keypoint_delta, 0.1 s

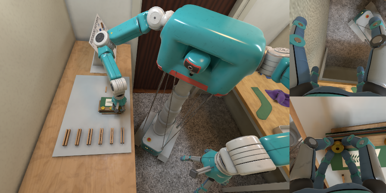R -61 741 453, 0 100 0, -67 -1 74, 25, tips 0 -19 123, 19 0 123, 0 19 123, -19 0 123. L 268 495 74, 0 100 0, -87 0 49, 126, tips 0 73 123, 73 0 123, 0 -73 123, -73 0 123. Base. Camera 793, 11 79 60, 99 -13 0

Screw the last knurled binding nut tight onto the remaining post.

R500498500507501501494501500t500500500i500500500m500501500r499500500 L500500500500499501500499501 B500500500
